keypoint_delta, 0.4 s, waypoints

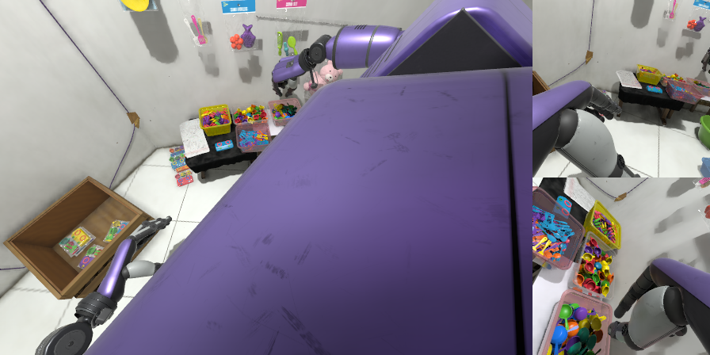R 112 651 978, 8 93 37, -98 0 22, 1, tips 26 62 218, 28 102 220, 11 76 130, -17 70 116, -37 68 105. L -361 744 141, 61 65 44, 53 8 -84, 168, tips 26 18 216, 37 -182 218, 7 -183 219, -22 -184 213, -49 -181 180. Camera 1093, 1 86 52, 100 -1 0

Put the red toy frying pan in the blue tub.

R570616479536479526528485527t500499501i499501500m500500500r500500500l500500500
